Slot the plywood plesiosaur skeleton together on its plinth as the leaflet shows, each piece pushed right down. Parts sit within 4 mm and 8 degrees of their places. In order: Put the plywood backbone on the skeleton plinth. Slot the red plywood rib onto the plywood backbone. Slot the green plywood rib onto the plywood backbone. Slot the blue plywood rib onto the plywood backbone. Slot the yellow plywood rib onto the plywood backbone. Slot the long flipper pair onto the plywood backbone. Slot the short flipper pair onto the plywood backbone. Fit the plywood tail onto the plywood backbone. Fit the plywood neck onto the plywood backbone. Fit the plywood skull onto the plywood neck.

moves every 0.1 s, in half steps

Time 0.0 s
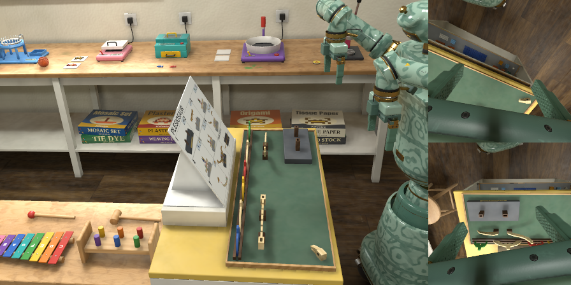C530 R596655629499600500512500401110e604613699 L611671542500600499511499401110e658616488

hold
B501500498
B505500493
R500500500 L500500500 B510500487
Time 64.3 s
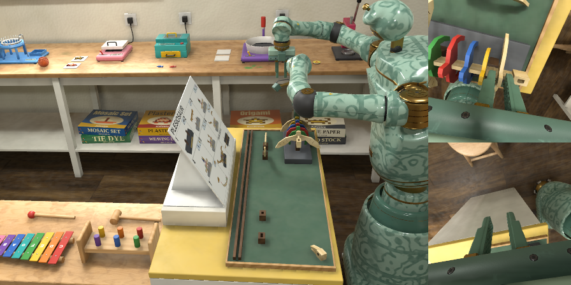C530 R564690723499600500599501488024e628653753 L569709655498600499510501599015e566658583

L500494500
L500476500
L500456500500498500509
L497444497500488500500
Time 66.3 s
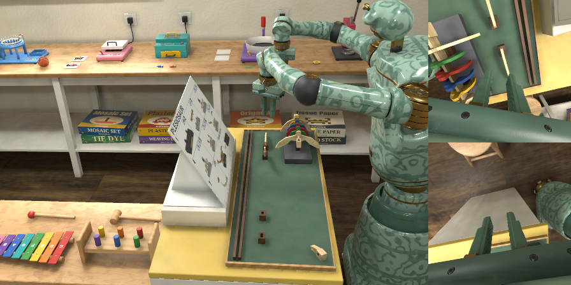C530 R564690723499600500599501488024e628653753 L539698641499600499417500556024e564642573

L488542492500462500500
L494544496498462501500
L497546499500462500500
L500550500501464502500
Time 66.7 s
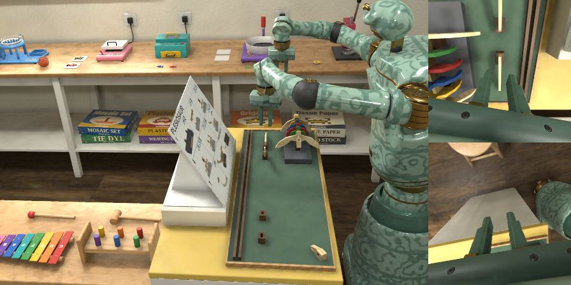C530 R564690723499600500599501488024e628653753 L538708640499600498405500531024e564646573

L502548499501466502500
L502542499500476500500
L502534499500486500500
L500520500
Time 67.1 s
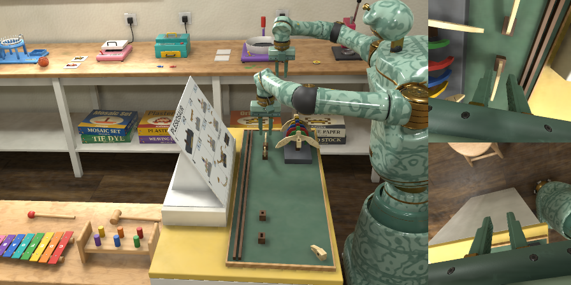C530 R564690723499600500599501488024e628653753 L538717640499600498401499513024e564651574

L502506499
hold
hold
L500506500
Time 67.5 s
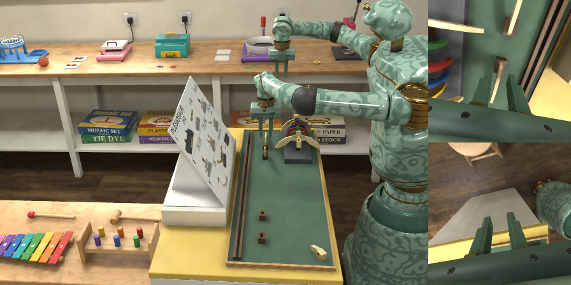C530 R564690723499600500599501488024e628653753 L538718640499600498401499512024e564651574

L500516500
L500524500
L500524500
L502522499
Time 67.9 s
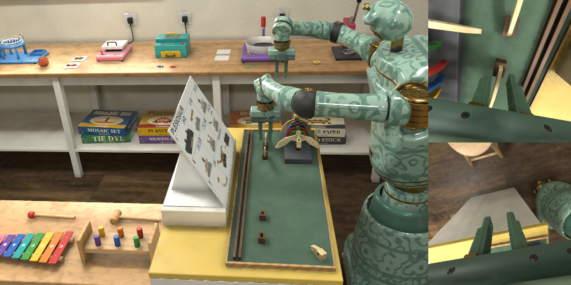C530 R564690723499600500599501488024e628653753 L537723640499600498401499512024e564654574

L502516499
L502510499
L500504500
hold
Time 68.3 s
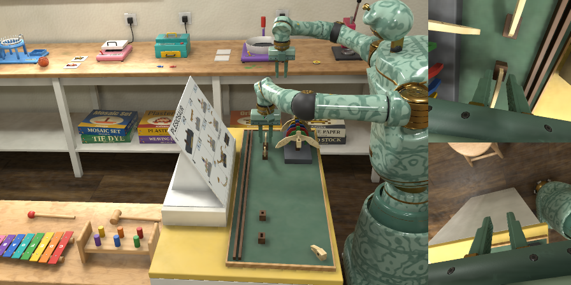C530 R564690723499600500599501488024e628653753 L538725640499600498401499512024e564656574

hold
L502500499500500500476
hold
hold
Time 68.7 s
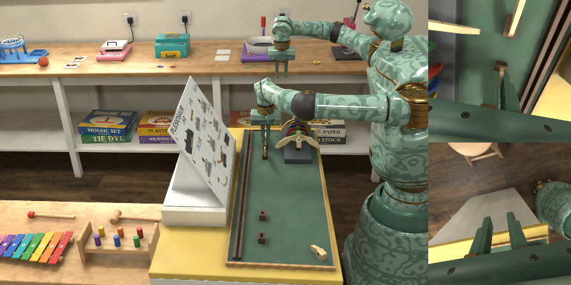C530 R564690723499600500599501488024e628653753 L538725640499600498401499512005e564656574

hold
L500496500
L500478500
L502456499
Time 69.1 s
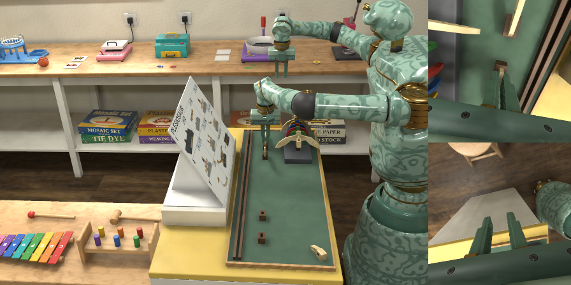C530 R564690723499600500599501488024e628653753 L538724640499600498401499512005e564655574

L502428499
L506406504502500499500
L520402515504498498500
L541410528504498498500
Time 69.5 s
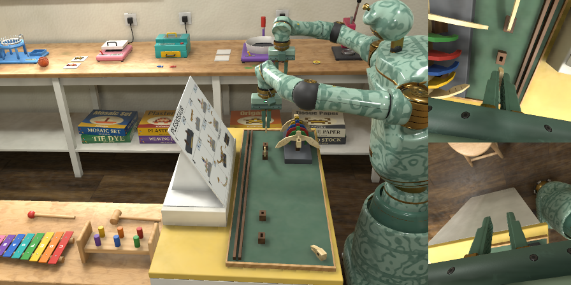C530 R564690723499600500599501488024e628653753 L539706641499600500401499511005e564645573

L565438544
L582466558502500499500
L591488565504500498500
L591498565
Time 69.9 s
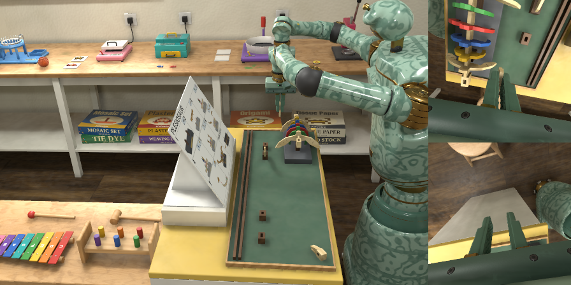C530 R564690723499600500599501488024e628653753 L555697653499600502401499511005e567637580

L585506559504500498500
L572512551504500498500
L547516532
L522520515
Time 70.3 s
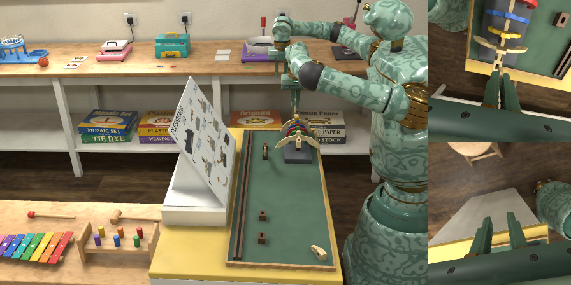C530 R564690723499600500599501488024e628653753 L569700663500600504401499511005e570637589

L508514503
hold
hold
hold
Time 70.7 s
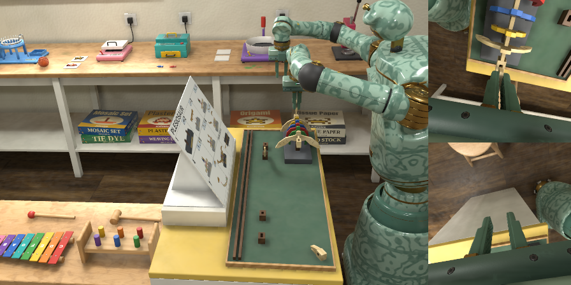C530 R564690723499600500599501488024e628653753 L570702664500600504401499511005e570638590

L500502500500498500500
L498504501
L500506500
L502508499
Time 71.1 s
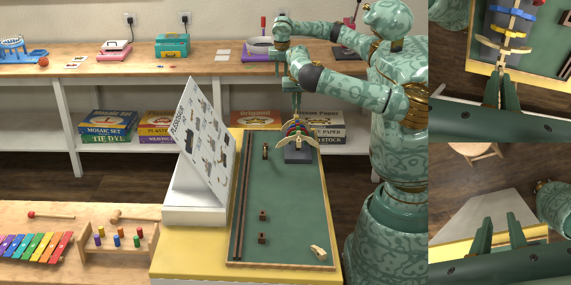C530 R564690723499600500599501488024e628653753 L570703664500600504401499510005e570639590

L502508499
L500508500
L500508500
L502508499
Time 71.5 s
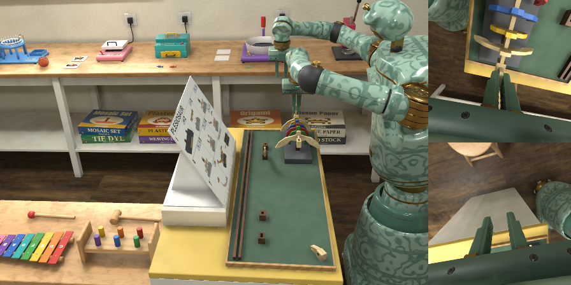C530 R564690723499600500599501488024e628653753 L570705664500600504401500510005e570640590

L502504499
hold
hold
L500504500
L502510499
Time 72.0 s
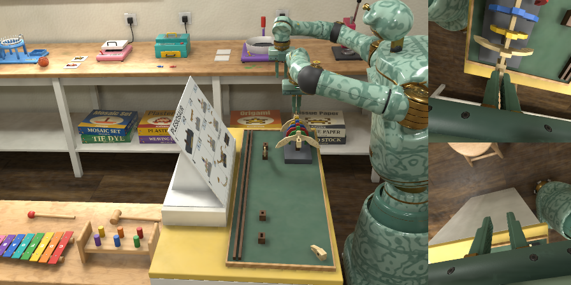C530 R564690723499600500599501488024e628653753 L570706664500600504401499510005e570641590

L502512499
L502512499
hold
L500502500500500500513
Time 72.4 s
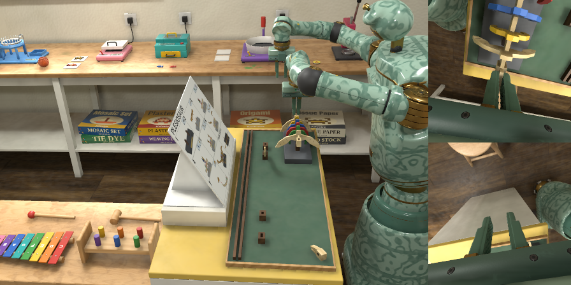C530 R564690723499600500599501488024e628653753 L570708664500600504401500510005e570642590

hold
hold
L502498499
L502494499
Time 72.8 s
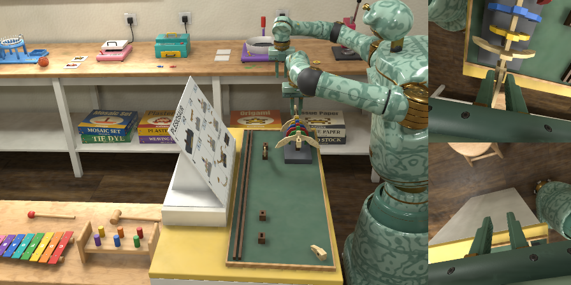C530 R564690723499600500599501488024e628653753 L570708664500600504401500510018e570642590

L501480497
R498500496 L500464496
R495502478 L501462482
R487508455 L499468463500498500514
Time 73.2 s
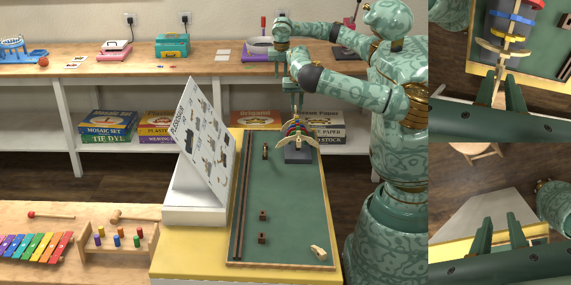C530 R563691721499600500599501488024e627653752 L570702662500600504400499510018e570639588

R479514426 L496478430500494500500
R475518406 L495488404500492500500
R474520396 L495496389498492501500
R474522396 L495498389497492499500
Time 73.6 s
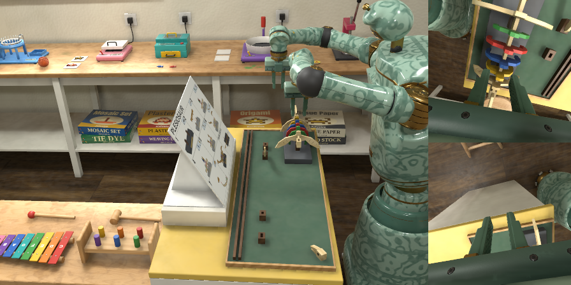C530 R558695701499600500599501488024e615656746 L569699642499600504400499504032e566634571

R472522396 L495498389497490499500
R472522396 L494500387497490499500
R474520396 L494500385497492499500
R474520396 L494500387497492497500
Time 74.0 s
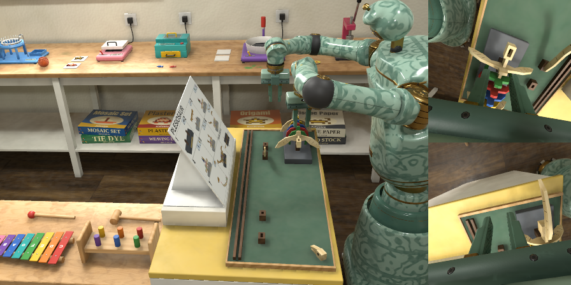C530 R552700679499600500599501488024e600659735 L567699618499600504400499498032e566633548

R474520396 L497500388497490497500
R473522398 L496500386497490499500
R473522398 L496500386497492499500
R474522396 L495500389497492499500
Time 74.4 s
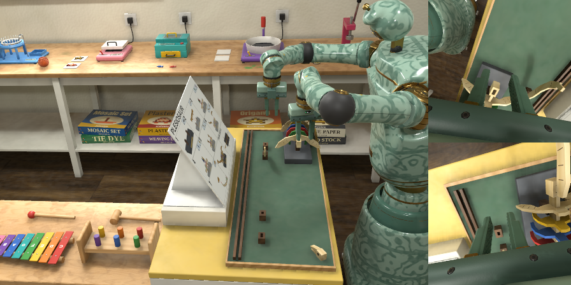C530 R546704657500600500599500488024e588663718 L567699595500600503400500491032e573634524

R472520396 L495500389497490499500
R473520398 L494500387497490499500
R473520398 L494500387497492499500
R474522400 L494500387497492499500
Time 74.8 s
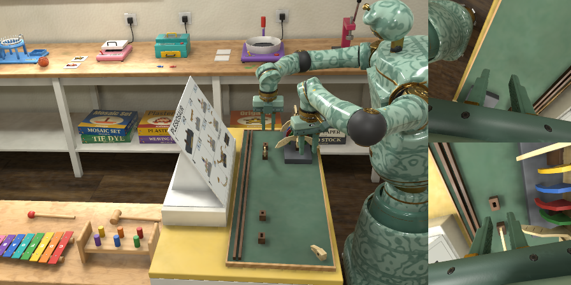C530 R540709635500600500599500488024e580665698 L565699571500600503401500485032e587639504

R475524408 L494500387497490499500
R479524422e492500421 L494500387497490499500
R486522452e496500450 L494500387496492502500
R492518477 L494498387496492502500
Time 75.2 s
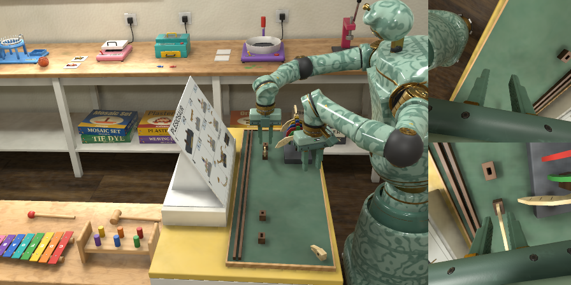C530 R537714621500600500599500488024e577665681 L564699547500600502402500478032e605646490

R498512494 L495498389497490499500
L495500389497490499500
L494500387497492499500
L496500386496492500500
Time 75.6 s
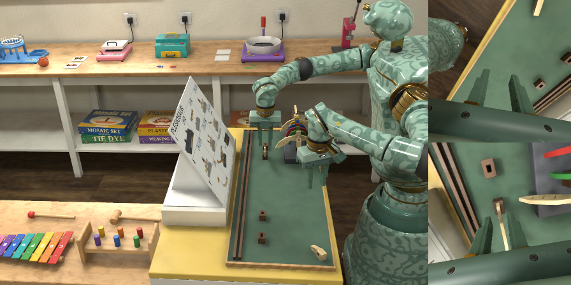C530 R536715621499600499599501488024e578666681 L563699524500600501404501472032e621653483

L494500387496490500500
L494502387497490499500
L494506385498490501500
L496514391496492502500e528516499
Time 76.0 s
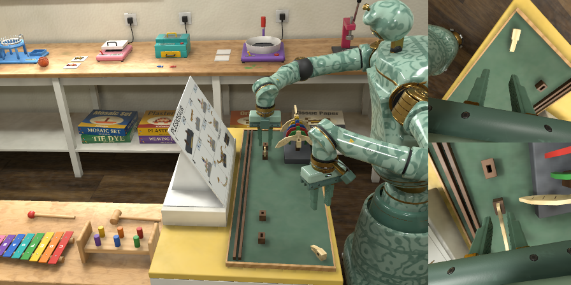C530 R536715621499600499599501488024e578666681 L563700500501600500406501465032e630657481

L497540408496492500500e520518500
L497566427497490499500e516516502
L497584458498492501500e512514502
L500588480496492502500
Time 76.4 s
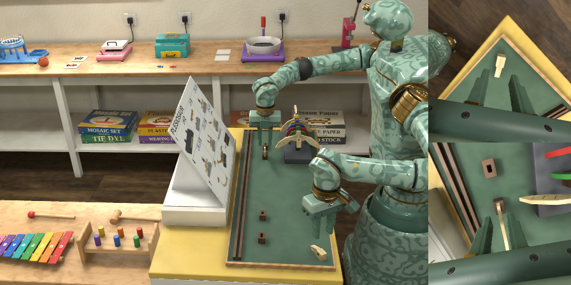C530 R536715621499600499599501488024e578666681 L562714488501600500408501460032e633660481

L501572493
L501546497
L502522499
L502506499
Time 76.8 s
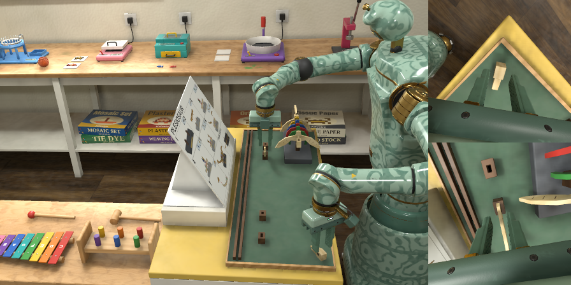C530 R536715621499600499599501488024e578666681 L562723487501600498409500459032e633661481

hold
hold
R500508500
R500518500
R500526500
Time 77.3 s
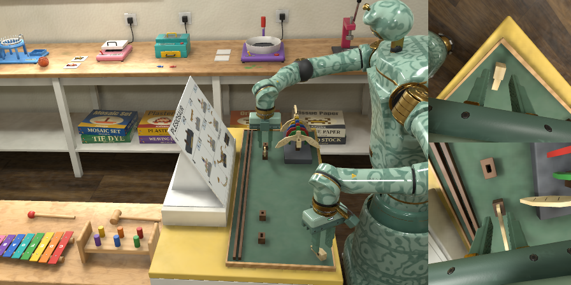C530 R536718621499600499599500488024e578667680 L562723487501600498409500459032e634661481

R500528500
R500526500
R500520500
R502512499
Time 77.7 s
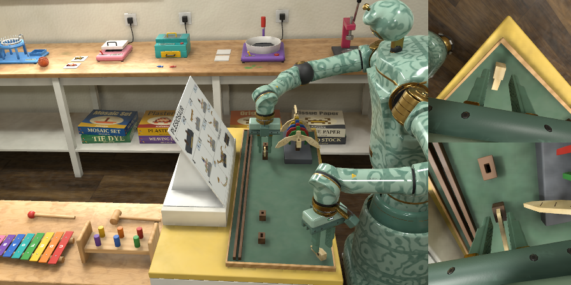C530 R536723620499600499599500488024e578670680 L562723487501600498409500459032e634661481

hold
R501500502
hold
R500500500500500500476
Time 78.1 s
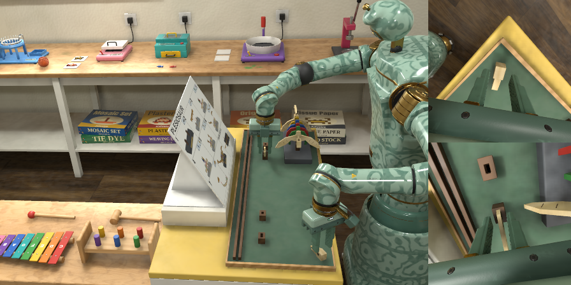C530 R536723621499600499599501488024e578671680 L562723487501600498409500459032e634661481

hold
R502498499
hold
R501490502
